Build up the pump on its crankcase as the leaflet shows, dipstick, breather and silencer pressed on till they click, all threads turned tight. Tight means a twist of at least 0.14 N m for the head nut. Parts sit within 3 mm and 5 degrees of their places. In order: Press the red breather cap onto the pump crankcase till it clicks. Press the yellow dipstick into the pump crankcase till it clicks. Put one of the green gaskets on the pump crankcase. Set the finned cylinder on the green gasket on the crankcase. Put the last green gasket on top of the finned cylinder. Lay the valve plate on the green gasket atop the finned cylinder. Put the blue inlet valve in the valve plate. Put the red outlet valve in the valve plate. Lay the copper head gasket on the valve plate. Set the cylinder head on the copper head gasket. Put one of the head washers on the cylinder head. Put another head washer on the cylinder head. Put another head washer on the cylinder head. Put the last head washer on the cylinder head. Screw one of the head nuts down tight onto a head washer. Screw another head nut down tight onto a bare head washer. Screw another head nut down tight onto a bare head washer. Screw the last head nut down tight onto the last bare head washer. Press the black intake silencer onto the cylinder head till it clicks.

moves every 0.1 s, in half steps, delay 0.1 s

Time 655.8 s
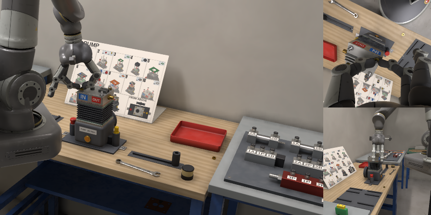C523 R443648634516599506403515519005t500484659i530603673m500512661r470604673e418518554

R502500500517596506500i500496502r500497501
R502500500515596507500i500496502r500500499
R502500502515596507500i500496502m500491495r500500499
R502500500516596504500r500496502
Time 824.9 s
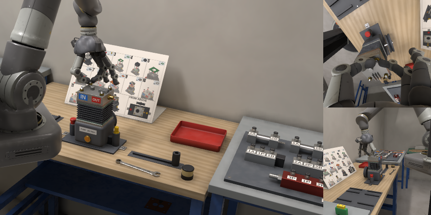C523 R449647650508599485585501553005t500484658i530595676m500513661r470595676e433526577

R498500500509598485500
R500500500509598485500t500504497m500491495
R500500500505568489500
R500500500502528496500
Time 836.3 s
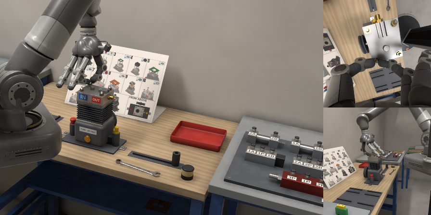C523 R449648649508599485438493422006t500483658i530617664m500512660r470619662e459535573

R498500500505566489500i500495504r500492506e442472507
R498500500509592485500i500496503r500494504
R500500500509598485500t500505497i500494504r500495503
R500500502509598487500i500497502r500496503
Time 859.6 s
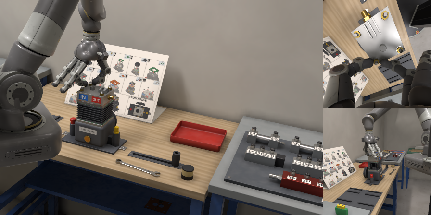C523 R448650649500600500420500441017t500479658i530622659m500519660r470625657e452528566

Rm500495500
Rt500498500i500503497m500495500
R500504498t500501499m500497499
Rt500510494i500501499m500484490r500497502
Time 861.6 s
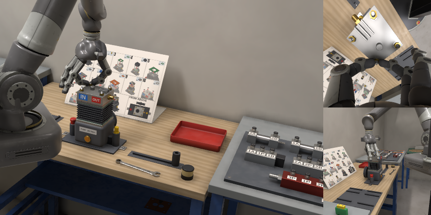C523 R449649649499600500406499466007t500483658i530598675m500514661r470595676e449527566

R500496500502508500500
hold
hold
Rt500514491m500478485
Rt500503499m500495498
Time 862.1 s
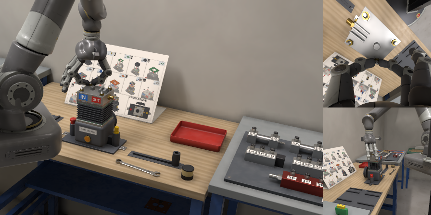C523 R448649649499600500404500472007t500483658i530595676m500513660r470595676e448527566

Rt500499500m500501500
Rt500497500m500503500
Rt500496500m500504500
Rt500494500i500506498m500507500r500505497
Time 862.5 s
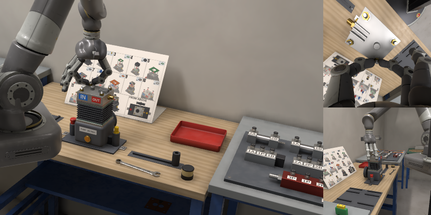C523 R449649650500600501404500472011t500481659i530595676m500515661r470595676e448527566

Rt500496500i500517491r500516492
Rt500498499i500520489r500517490
Ri500518488m500501500r500519488
Ri500513490r500515489
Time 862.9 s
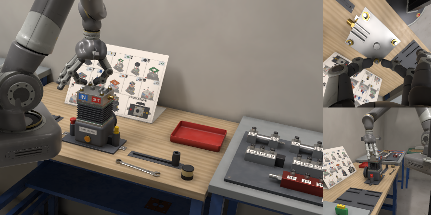C523 R449649649500600500404500472020t500477658i530617664m500520661r470614666e448527566

Ri500505496r500510492
Ri500505496r500504496
Rt500501500i500505496r500504496
Ri500504496
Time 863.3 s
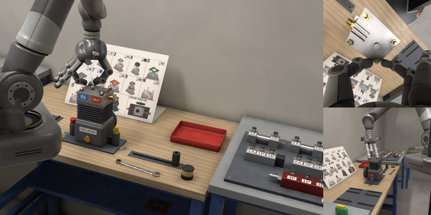C523 R449649649500600500404500472020t500477658i530622660m500520661r470620661e448527566

Rr500505496
R500494498t500493500m500507499r500505496
R502482498t500485502m500514500r500503497
R509468493500502500500
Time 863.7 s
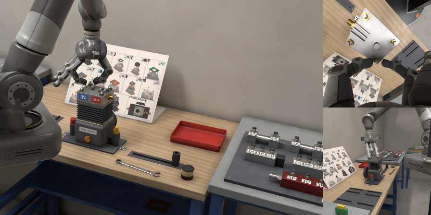C523 R449647649500600500404500472031t500472658i530624657m500527660r470624658e447526565

R525458484500506500500t500491501r500502498
R543458468500510500500
R568468452500512500500t500499499
R587482440498516500500
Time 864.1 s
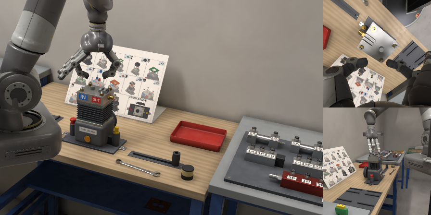C523 R458639643500600501402500478047t500464658i530625657m500534661r470623659e441522557

R596494433498518500500
R598498431500520500500
R598500431500520500500
R598504431498520498500
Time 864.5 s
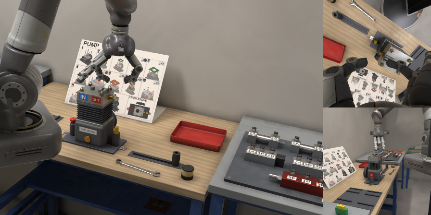C523 R480638628499600501400499493047t500464658i530625657m500534661r470623658e440521551

R596512433498520498500
R594522435500518500500
R589540438500516500500
R587556440498516498500
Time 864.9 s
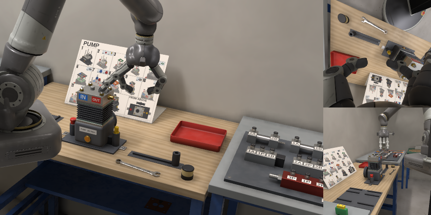C523 R501643614499600501400499507047t500464658i530625657m500534661r470623658e448524547

R581566442498516498500
R577570445500516498500
R579572444500516498500
R579572444500516498500
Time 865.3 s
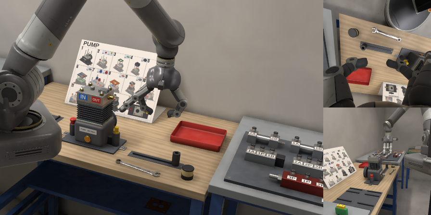C523 R519658601499600500402499519047t500464658i530625657m500534661r470623658e463531545

R577572447500516498500
R575570447500514498500
R570564451500514498500
R559554460500512498500
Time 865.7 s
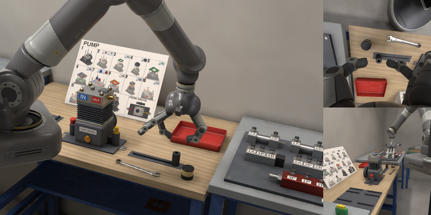C523 R535674589499600500405499530047t500464658i530625657m500534661r470623658e477541542

R540536474502508498500
R523520486
R510508495
hold
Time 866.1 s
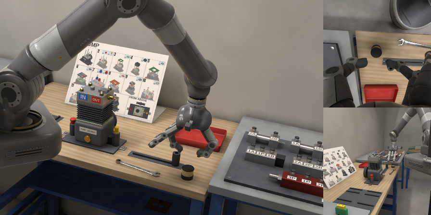C523 R541679586499600501406499534047t500464658i530625657m500534661r470623658e482545540

hold
hold
hold
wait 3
R500508500
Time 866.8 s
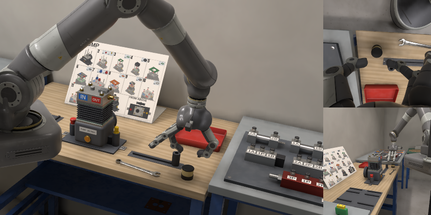C523 R541679586500600501406499534047t500464658i530625657m500534661r470623658e482545540

R500520500498502498500
R500536500
R498548502
R498548500
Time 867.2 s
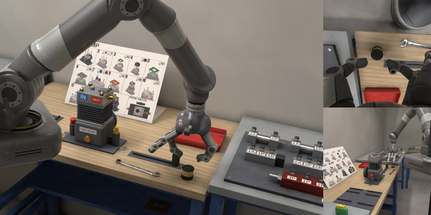C523 R541686586500600500406500535047t500464658i530625657m500534661r470623658e485549542

R500538500
R498524500
R500514502
R500506500
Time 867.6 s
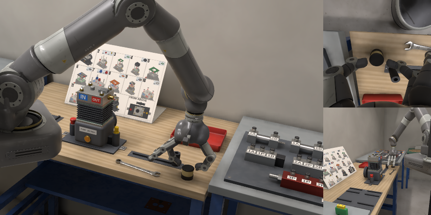C523 R541693586500600500406500534047t500464658i530625657m500534661r470623658e488552543

hold
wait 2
Rt500503500m500497500r500502498
Rt500504500m500496500
Rm500495500
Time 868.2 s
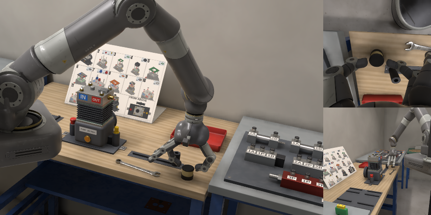C523 R541693586500600500406500535045t500465658i530625657m500533661r470623659e488552543

Rt500506500m500494500r500502498
Rt500506500m500494500
Rm500494500
Rt500499500m500499500
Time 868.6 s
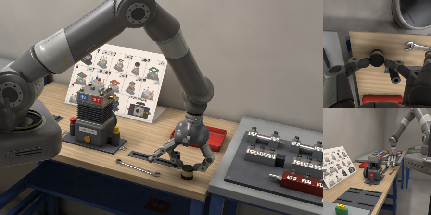C523 R541693586500600500406500535034t500470658i530625657m500527661r470622659e488552543

Rt500502498i500498502m500493497r500501499
Rt500505497i500493506m500488494r500498502
Rt500509496i500493506m500485492r500494505
Ri500492506m500485493r500492506
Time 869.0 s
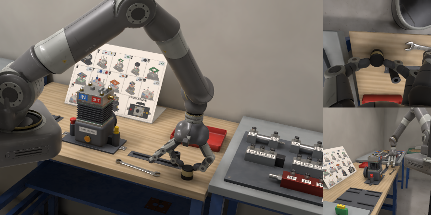C523 R541693586500600500406500535033t500469658i530619661m500526660r470619662e488552543

Rt500510496i500492506m500484493r500492506
Ri500492506r500494504
Ri500492505r500498501
Ri500492505
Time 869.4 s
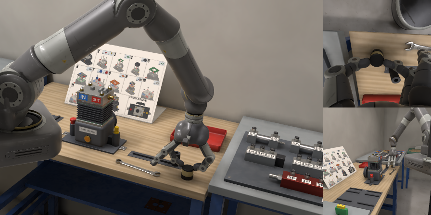C523 R541693586500600500406501535033t500469658i530610668m500526660r470605672e488552543

Ri500492505r500503498
R500496500i500492505
R498490500i500492504r500504497
R494474503
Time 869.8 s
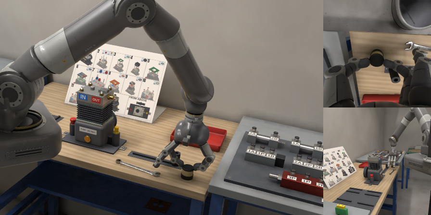C523 R541692586500600500406501535033t500469659i530600674m500526660r470605672e488551543

R487456507
R472436519i500497501
R454424528
R437422540
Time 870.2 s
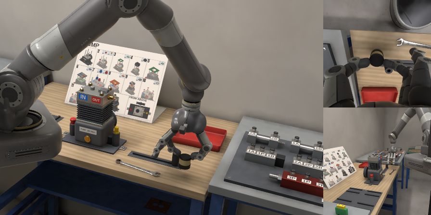C523 R535679590501600500406501535033t500469659i530595676m500526660r470602674e479542543

R428422545
R424424549
R422422549
R422422547
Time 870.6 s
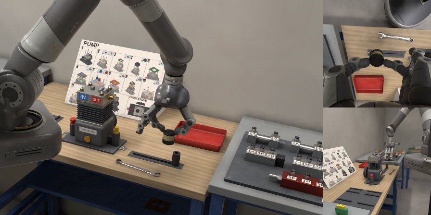C523 R519662600501600500406501534033t500469659i530595676m500526660r470602674e463531546

R422424547
R422424549
R422426549
R418432552
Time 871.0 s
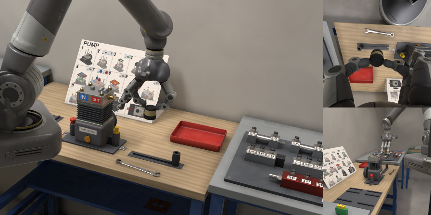C523 R501645610501600500406501535033t500469659i530595676m500526660r470602674e445523548

R415440554
R409452559
R405462561
R403468561
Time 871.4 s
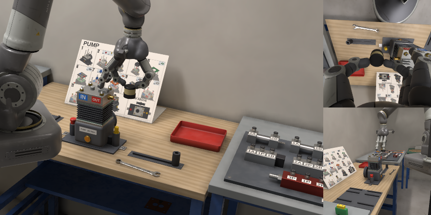C523 R481634622501600500406501535033t500469659i530595676m500526660r470602674e431519550

R401472561
R405482559
R409492557
R426506547
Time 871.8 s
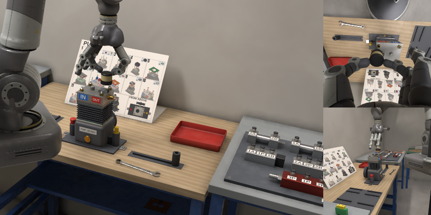C523 R460630635501600499406501535033t500469659i530595676m500526660r470602674e426519552

R447518535
R472522519
R489520507
hold
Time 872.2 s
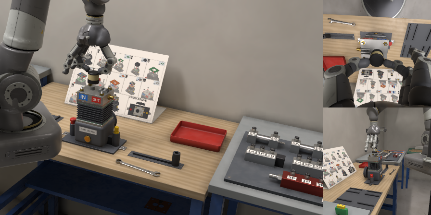C523 R452634640501600499406501535033t500469659i530595676m500526660r470602674e430519555

R500504500
hold
hold
hold
hold
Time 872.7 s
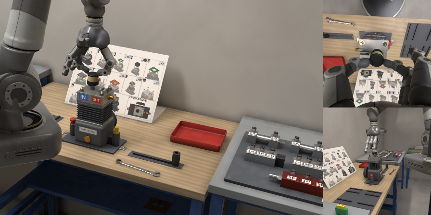C523 R452635640500600500406500535033t500469659i530595676m500526660r470602674e430520555

hold
R502504500
R502510498
R500516498e516504501
R500518500
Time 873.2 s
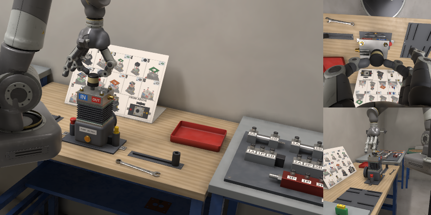C523 R452637639500600500406500535033t500469659i530595676m500526660r470602674e432520555

R502516500
R500512500
hold
hold
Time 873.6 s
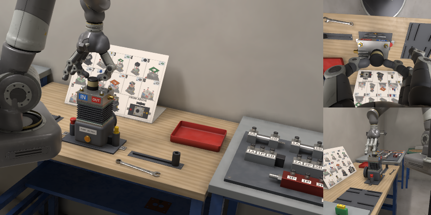C523 R452639639500600500406500535033t500469659i530595676m500526660r470602674e434521556

hold
Rt500517491i500503499m500476488r500508495
Rt500524486m500465479
Rt500525485i500501499m500464477r500506496
Rt500526485i500499500m500462476
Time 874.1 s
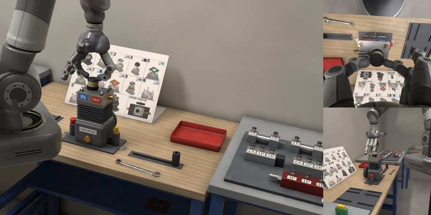C523 R452639639500600500406500535033t500470659i530597675m500526661r470607671e434521556

Ri500498501r500501499
Rt500526484
hold
R500504500
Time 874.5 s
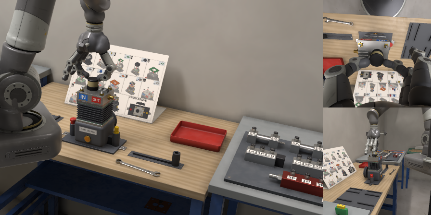C523 R452639639500600500406500535033t500470659i530595676m500526661r470603673e434521556

R500510500
R500514500
R500520498
R502528498500500502500
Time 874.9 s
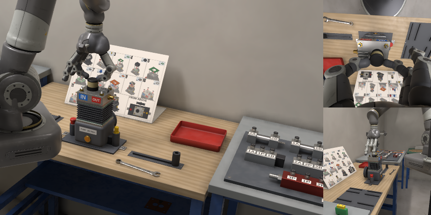C523 R452640640501600500406501535033t500470658i530595676m500526661r470603673e435521557

R502534498t500525486m500461475
R502538500
R500540500
hold
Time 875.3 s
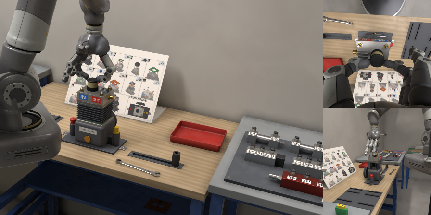C523 R452641640500600501406500535034t500469656i530595676m500527658r470603673e436521557

Rt500525489m500461479
R502536498
hold
R502534498t500524490i500499500m500463481
R502526498t500522492m500468485
R502516498t500520493m500470487
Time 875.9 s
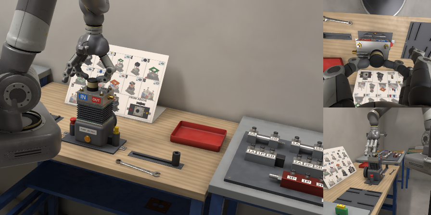C523 R452641640501600501406500534034t500469657i530594676m500527658r470603673e435521557

R502506498t500518494m500473489
R502500498t500517494m500474489
R502500498m500475489
Rt500515493
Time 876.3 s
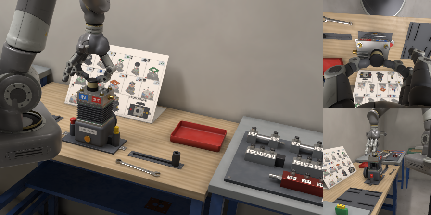C523 R452641640500600500406500534033t500470659i530594676m500526660r470603673e435521556

Rm500476489
Rm500477489
Rt500514493
hold
hold
hold
R502498498
hold
R502496498
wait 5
Rt500507497m500488495r500502499
Rt500500501m500499500r500501500
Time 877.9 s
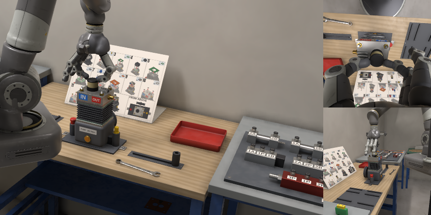C523 R452641640500600500406500534033t500470659i530594676m500526661r470603673e435521556

Rt500498500m500501500
Rt500497500m500503500
R502500500t500495500m500504500r500499501
Rt500492500i500509496m500508500r500506497
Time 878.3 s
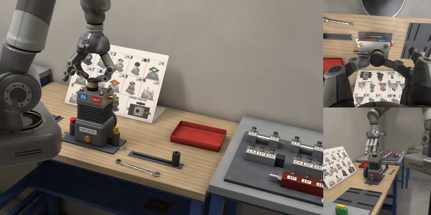C523 R452640639500600500406500535038t500468659i530594676m500529661r470604673e434521556

Ri500519490m500507501r500513491
Rt500496500i500520489r500514490
Rt500499500i500517488m500502500r500508494
Ri500512490r500505496
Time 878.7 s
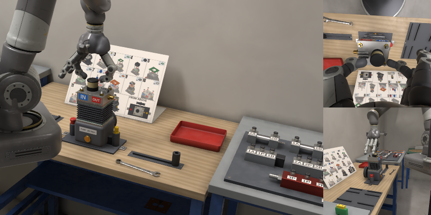C523 R452640639500600500406500535050t500462659i530615665m500535662r470616664e435521556

Ri500509493r500506495
Rr500508493
hold
Ri500501499
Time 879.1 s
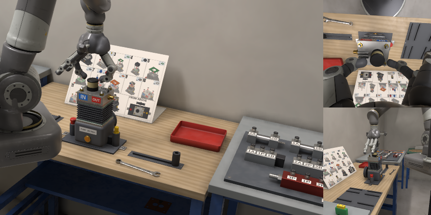C523 R452640639500600500406500535050t500462659i530624657m500536661r470622659e435521556

Rr500503497
R500494500t500497507m500508513
R498482500t500490515m500510515
R504464496r500504497
R513446487t500494508
R528438473r500502498
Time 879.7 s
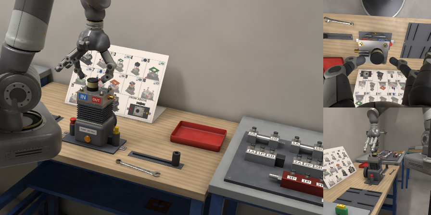C523 R453635639500600500406500535070t500453673i530625657m500546676r470624658e428519553

R544438456
R555444445
R559450440
R552460449
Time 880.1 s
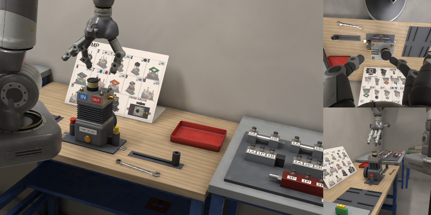C523 R463621629500600501406500534071t500451675i530625657m500546676r470625657e413518549

R537474464
R520486480
R507494491
hold
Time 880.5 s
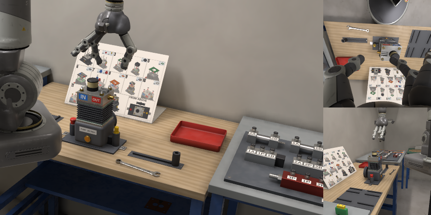C523 R470616622500600501406499534070t500452674i530625657m500546676r470625657e411518549

hold
hold
hold
hold
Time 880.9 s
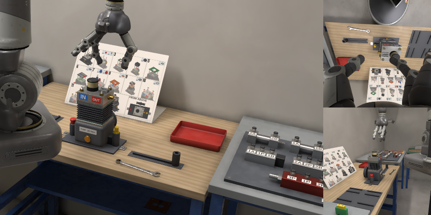C523 R470616622500600500406500535070t500452674i530625657m500546676r470625657e411518549

hold
hold
hold
hold
